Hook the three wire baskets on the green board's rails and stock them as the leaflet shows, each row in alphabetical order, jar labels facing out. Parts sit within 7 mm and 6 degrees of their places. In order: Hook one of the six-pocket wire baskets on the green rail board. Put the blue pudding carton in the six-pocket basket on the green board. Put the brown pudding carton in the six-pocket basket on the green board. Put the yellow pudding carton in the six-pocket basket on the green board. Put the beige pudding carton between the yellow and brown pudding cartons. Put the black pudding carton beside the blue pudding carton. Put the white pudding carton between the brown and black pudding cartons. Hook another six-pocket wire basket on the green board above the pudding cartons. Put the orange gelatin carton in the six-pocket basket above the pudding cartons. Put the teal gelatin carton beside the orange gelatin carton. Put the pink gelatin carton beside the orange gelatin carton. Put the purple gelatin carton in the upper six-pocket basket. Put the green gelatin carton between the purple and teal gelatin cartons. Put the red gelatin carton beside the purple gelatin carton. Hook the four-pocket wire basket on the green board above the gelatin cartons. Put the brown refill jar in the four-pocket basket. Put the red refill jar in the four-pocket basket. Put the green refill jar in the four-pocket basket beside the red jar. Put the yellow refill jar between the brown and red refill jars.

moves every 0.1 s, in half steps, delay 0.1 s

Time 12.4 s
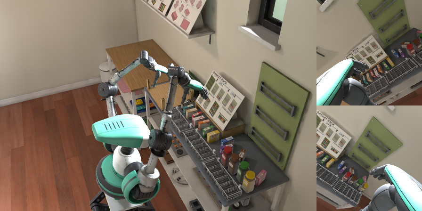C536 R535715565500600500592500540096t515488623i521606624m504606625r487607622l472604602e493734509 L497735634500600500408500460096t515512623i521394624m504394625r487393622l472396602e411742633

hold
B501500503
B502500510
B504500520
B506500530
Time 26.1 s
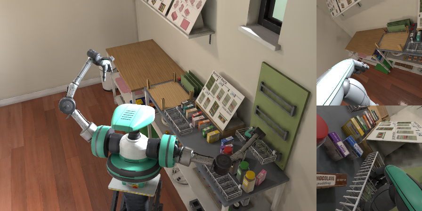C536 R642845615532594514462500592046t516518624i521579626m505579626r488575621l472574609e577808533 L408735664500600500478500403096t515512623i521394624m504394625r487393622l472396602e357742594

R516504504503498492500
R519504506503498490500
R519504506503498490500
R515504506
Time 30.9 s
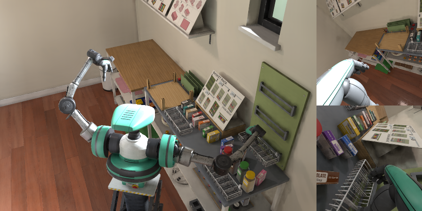C536 R642837615538591517461499592073t515503625i521591626m504590625r487591622l473593608e577807532 L408735664500600500478500403096t515512623i521394624m504394625r487393622l472396602e357742594

R421482465
R423488467
R435494473
R456496483
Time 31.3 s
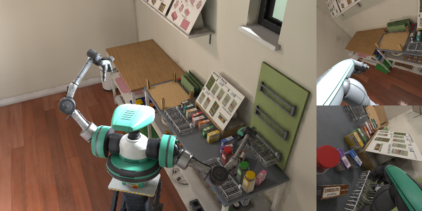C536 R627834607539591517461499592073t515503625i521591626m504590625r487591622l473593608e570816520 L407735664500600500478500403096t515512623i521394624m504394625r487393622l472396602e357743594

R479498494
hold
R500502500
hold
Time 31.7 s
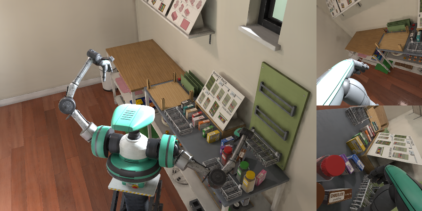C536 R622833606538591517461499592073t515503625i521591626m504590625r487591622l473593608e568818516 L408735664500600500478500403096t515512623i521394624m504394625r487393622l472396602e357743594

Rm500499500
Rt500497500i498504500m500488498r500493499l500498501
Rt500491500i496510500m500468483r501469490l502480503
Rt500487499i495512499m502458461r502452466l506455491
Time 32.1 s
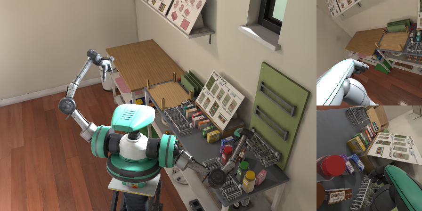C536 R622833606538591517460499592072t515501625i520594626m504582623r487586621l473591609e568817516 L407735664500600500478500403096t515512623i521394624m504394625r487393622l472396602e357743594

Rt500489499i496509498m502470456r502461451l507449465
Rm502487470l503471452
Rl500493467
Rm500499496l500501486
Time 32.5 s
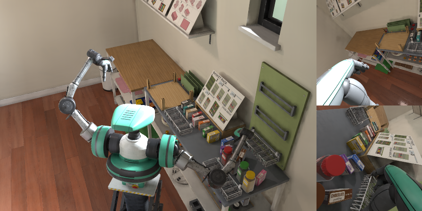C536 R622833606538591517460499592071t515488623i515604624m506544577r490540572l479537569e568817516 L407735664500600500478500403096t515512623i521394624m504394625r487393622l472396602e357743594

Rr500500498l501500497
R497504508497500506500t500505501i500495501r500501496l501501496
R491510525492500517500t500511501i500489501
R487518541489498527500t500515501i500488500l500501498
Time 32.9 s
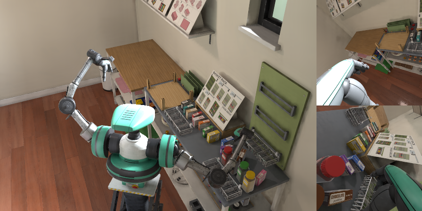C536 R622834607535592516460499592065t515491624i515600626m506543575r490540568l479538560e568817517 L407735664500600500478500403096t515512623i521394624m504394625r487393622l472396602e357743594

R487522547486498533500t500513500i500492499
R485522549484498532500t500512500i500492499
R485522549484498532500t500511500i500489500
R485522547486496533500t500509500i500490500m500500499r500500499
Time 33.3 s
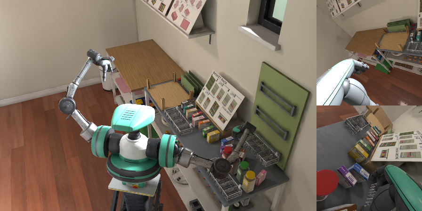C536 R618839617512599506459500591042t515508624i515586625m506543575r490540567l479539559e575810527 L408735664500600500478500403096t515512623i521394624m504394625r487393622l472396602e357743594

R487522549486498533500t500501500i500498500
R487522549484498532500t500501500i500497500
R487522549484498532500t501513498i501486498m500500498r500500498l500500499
R488522549484498532500t500501500i500499500m500500501r501500500l500500501
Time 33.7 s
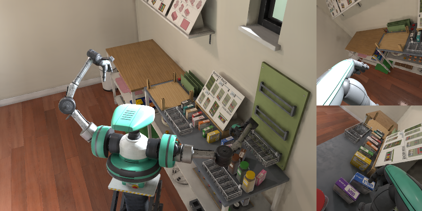C536 R614844626487599494457500590032t515514624i515579625m506543574r490540566l479539559e580801543 L408735664500600500478500403096t515512623i521394624m504394625r487393622l472396602e357743594

R488524549484498532500t500498500m500500501r500500501l500500501
R487524547487498527500i499507501r500500501
R485522543492498519500
R487516531495500511500
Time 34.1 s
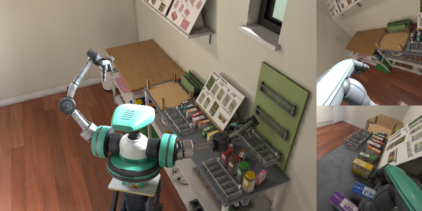C536 R610848636467593484456500590031t515515624i515579625m506543574r490540566l478539560e579797567 L408735664500600500478500403096t515512623i521394624m504394625r487393622l472396602e357743594

R492508513
hold
hold
R500498500500500500500
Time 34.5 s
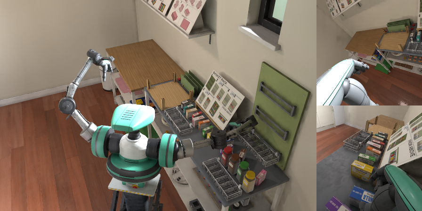C536 R609850639463591482456500590032t515515624i515579625m506543574r490540566l478539560e578799574 L407735664500600500478500403096t515512623i521394624m504394625r487393622l472396602e357743594

hold
hold
R502514500
R502530498e498522504
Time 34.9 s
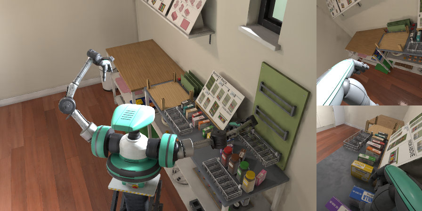C536 R609850639463591482456500590032t515515624i515579625m506543574r490540566l478539560e578799575 L407735664500600500478500403096t515512623i521394624m504394625r487393622l472396602e357743594

R500538500e498528504
R502538498500500500500e497524508
R500532500e499520512
R500524500
